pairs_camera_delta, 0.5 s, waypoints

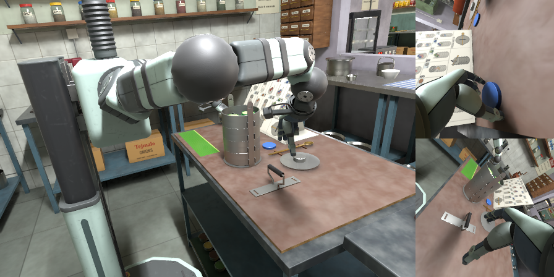R 210 16 692, 10 92 38, 0 -38 92, 81, tips 13 -10 103, 20 89 104, 5 90 105, -8 34 55. L 112 -79 1424, 26 79 56, -79 -16 60, 48, tips 12 3 104, 13 -80 105, 5 -36 62, -8 -34 55. Base. Camera 1268, -9 -92 -37

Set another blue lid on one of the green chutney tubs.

R: position x=+0 y=+0 z=+0 rotation rx=+0.0 ry=+0.0 rz=+0.1 thumb thumb_x=+0 thumb_y=-1 thumb_z=+0 index index_x=+0 index_y=+0 index_z=+0 ring ring_x=+0 ring_y=+0 ring_z=+0 | L: position x=+0 y=+0 z=+1 rotation rx=-0.1 ry=+0.0 rz=+0.0 grip=-14 thumb thumb_x=+0 thumb_y=-10 thumb_z=-1 index index_x=+0 index_y=+10 index_z=+0 middle middle_x=+0 middle_y=+0 middle_z=+0 ring ring_x=+0 ring_y=+0 ring_z=-1 | base forward=+0 left=+0 turn_left=+0.0
